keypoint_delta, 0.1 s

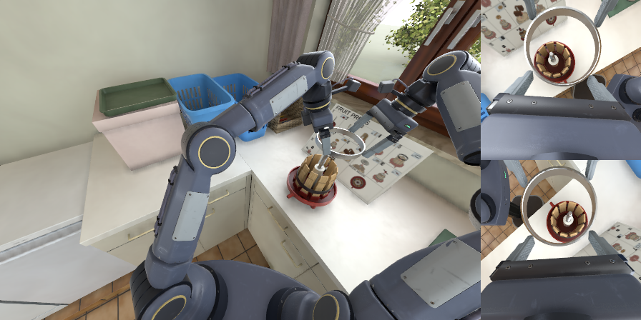R 382 328 399, -40 91 4, 11 0 99, 110. L 264 329 412, 41 91 -4, -10 0 -99, 110. Base. Head 11 46. Camera 664, 0 72 69, 100 0 0

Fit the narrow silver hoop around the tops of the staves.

R500501500497498499494497500 L506501498502498500502499500 B500500500
